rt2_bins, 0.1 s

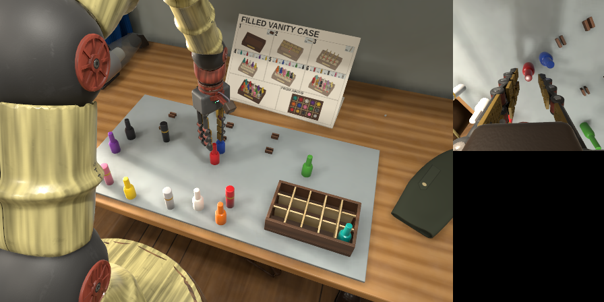R 613 128 111, 0 0 -100, 91 -41 0, 37. Base. Camera -22 -247 820, 61 32 -72, 45 -89 -1

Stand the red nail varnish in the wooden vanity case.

0 128 127 121 127 127 128 255 128 128 128
